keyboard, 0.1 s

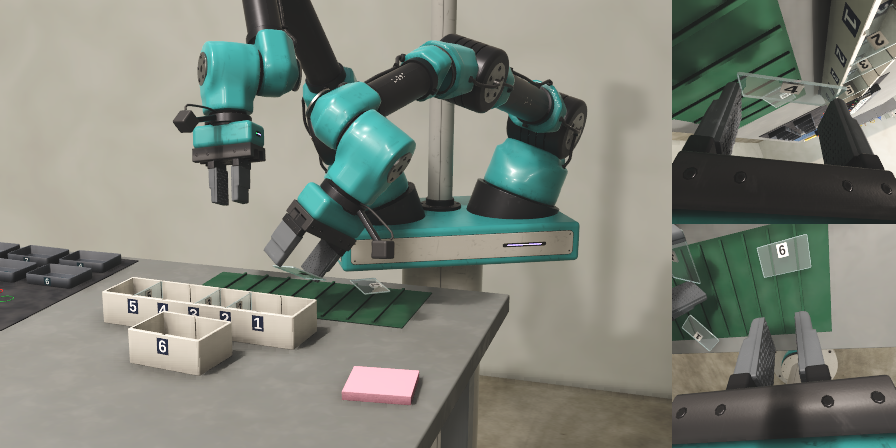R -157 310 1452, 3 94 -35, -94 15 31, 22. L -56 378 1341, -60 80 -2, -62 -48 -63, 69. Camera 445, 0 24 97, 100 0 0

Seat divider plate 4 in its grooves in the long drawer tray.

R> d1 s1 L> d5 r2 w1 k6 e8 j1 x6
